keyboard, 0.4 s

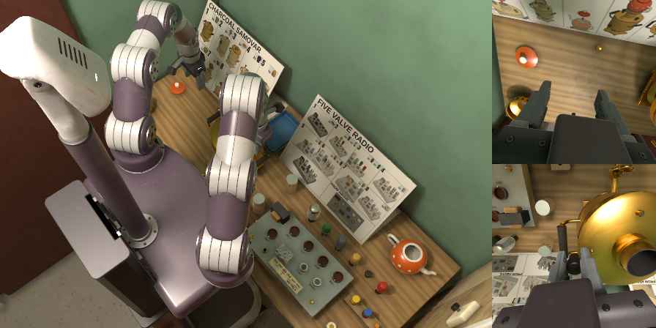R 7 1224 705, 0 100 -2, -74 1 67, 21. L -202 1300 1026, 0 100 1, 62 0 -78, 66. Base. Camera 1483, -1 88 47, 100 2 0

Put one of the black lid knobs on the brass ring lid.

R> a17 r5 w18 q10 x21
